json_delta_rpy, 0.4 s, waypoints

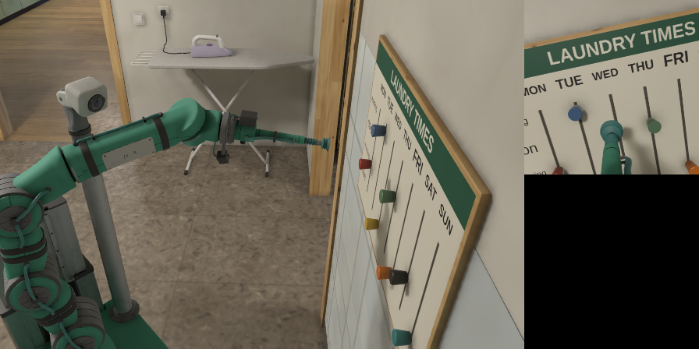R 374 531 1421, 74 66 -13, 67 -75 -4, 40. Camera 895 -152 1897, -61 57 -55, 68 73 0

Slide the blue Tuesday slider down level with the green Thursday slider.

{"arm": {"position": {"x": 6.0, "y": 66.1, "z": 32.7}, "rotation": {"roll": 2.9, "pitch": -6.9, "yaw": 2.8}}}
